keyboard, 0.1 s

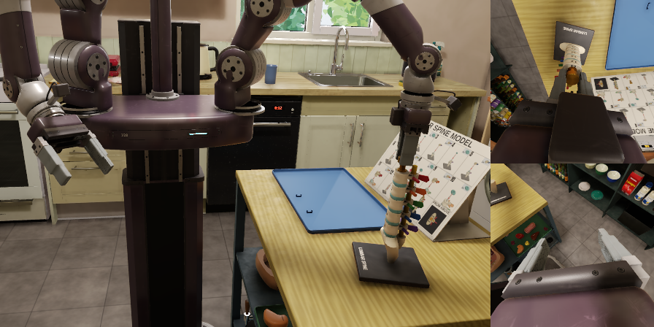R -293 324 756, 65 62 -44, -47 -13 -87, 94. L 385 328 920, -1 100 0, 11 0 99, 26. Base. Camera 627, 2 36 93, 100 -4 0

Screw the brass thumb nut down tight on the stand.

L> q3 x5
